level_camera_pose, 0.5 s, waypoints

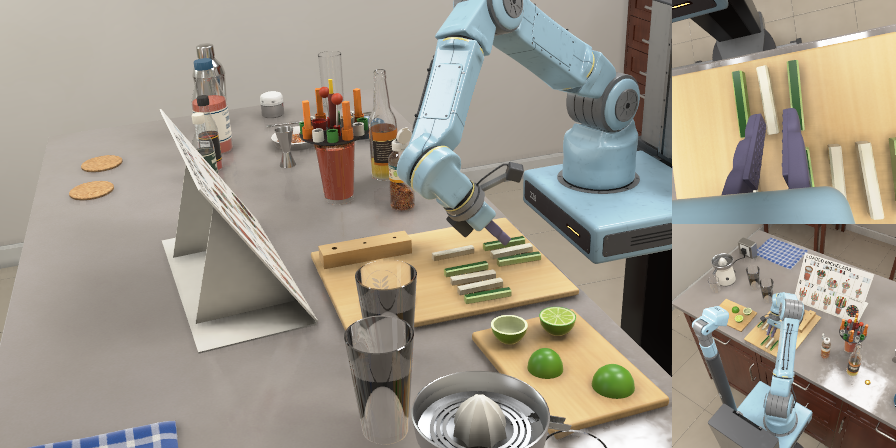R 227 649 1264, 62 76 16, 26 0 -97, 17. Base. Camera 714, -3 43 90, 100 8 0
R557662566562576516526500403017 B500500500

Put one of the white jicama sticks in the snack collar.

R556668568563576516526500403017 B500499500
